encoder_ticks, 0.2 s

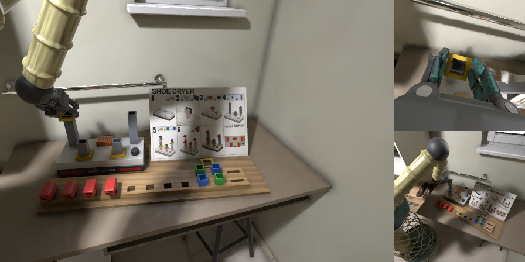R joints 125 5 38 125 -159 -46 135, 673 116 229, 67 37 -64, 48 -88 0, 53. Torso joints 713. Camera 72 -561 633, 83 24 -51, 32 -95 6
3467,2104,2480,3468,239,1525,3579,53,713

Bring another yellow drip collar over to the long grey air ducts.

3438,2101,2475,3459,224,1513,3580,47,713
